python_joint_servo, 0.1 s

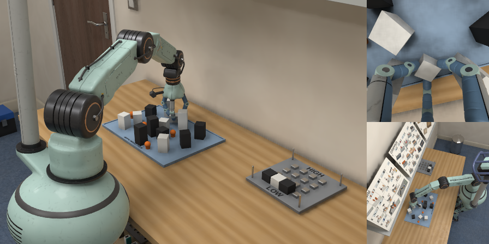R joints -32 69 48 -1 55 -12, 585 373 44, 5 5 -100, 71 70 7, 36, tips 0 -25 145, 25 13 146, -22 11 146. Torso joints 315. Base. Camera -468 -1102 897, 54 72 -44, 79 -61 -3
arm.servo_j([-0.550, 1.198, 0.842, -0.026, 0.965, -0.213])
arm.gripper.move(0.036)
arm.move_thumb(0.000, -0.025, 0.145)
arm.move_index(0.025, 0.013, 0.146)
arm.move_middle(-0.022, 0.011, 0.146)
torso.move(0.315)
base.move(0.000, 0.000, 0.000)

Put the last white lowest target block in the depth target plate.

arm.servo_j([-0.552, 1.135, 0.864, -0.025, 1.007, -0.212])
arm.gripper.move(0.021)
arm.move_thumb(0.000, -0.012, 0.140)
arm.move_index(0.004, 0.003, 0.136)
arm.move_middle(-0.002, 0.001, 0.135)
